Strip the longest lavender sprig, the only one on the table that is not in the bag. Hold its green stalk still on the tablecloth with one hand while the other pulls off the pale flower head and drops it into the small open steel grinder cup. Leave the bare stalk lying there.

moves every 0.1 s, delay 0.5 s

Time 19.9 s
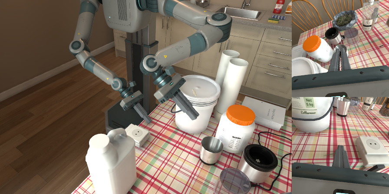C537 R509684441563551442432500426000e404621531 L553634392567563461439517422006e578567462

L522529499494490501500
L512517501496494501500
L505507501
hold
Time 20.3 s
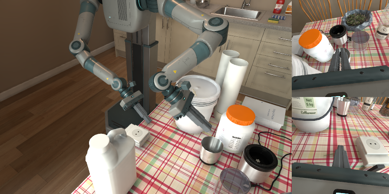C537 R509684441563551442432500426000e404621531 L567645387574562473460507408006e575571460

hold
L500504501
L499509501
L498516501
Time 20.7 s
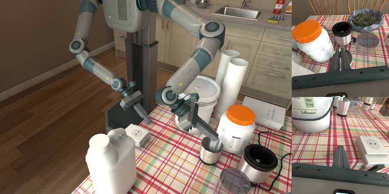C537 R509684441563551442432500426000e404621531 L574654387576561478472500404006e573575460

L497519501
L497518501
L498514501
L499507501
L499503501499500500518
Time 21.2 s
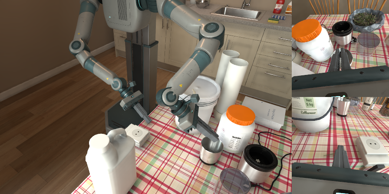C537 R509684441563551442432500426000e404621531 L574656386576561478472500404006e572576460

L499500502
hold
hold
L500497501500500500506
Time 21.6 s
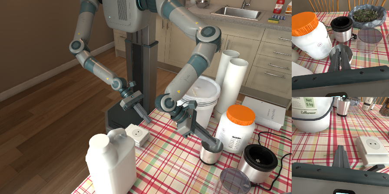C537 R509684441563551442432500426000e404621531 L574663386576561478472500404006e569579459

L500492501
L500486501500500500505
L500481501
L500479501
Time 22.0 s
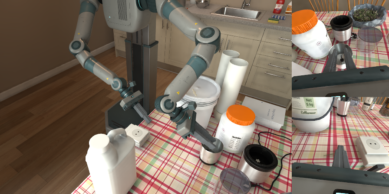C537 R509684441563551442432500426000e404621531 L573664386576561478472499404024e569580459

L500484501
hold
hold
hold
